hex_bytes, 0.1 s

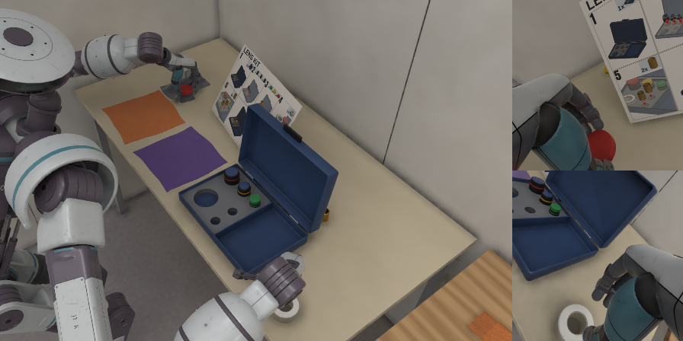R 93 1127 667, -1 100 0, 42 0 91, 40, tips 21 28 153, 30 88 154, 6 88 155. L -247 1127 1538, 1 100 3, -66 4 -75, 47, tips 21 -22 153, 30 -88 154, 6 -90 154. Base. Camera 1263, 1 72 70, 100 -2 0

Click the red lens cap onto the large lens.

800800800800800800AAA8008008008008008008008008008E789580080C7FB84FBB6800800800800800800800800800800800800
